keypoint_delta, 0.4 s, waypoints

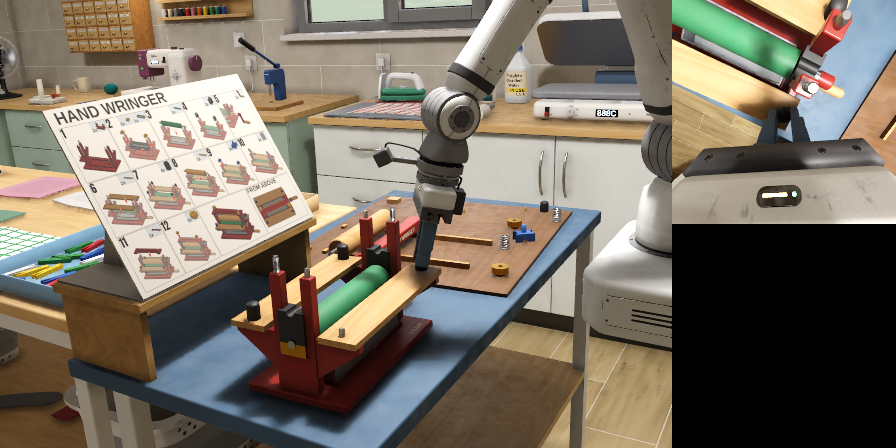R 108 399 1068, -21 98 0, 0 0 100, 18. Base. Camera 528, -2 30 95, 100 6 0

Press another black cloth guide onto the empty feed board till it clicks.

R498497500502500518502500483 B500500500
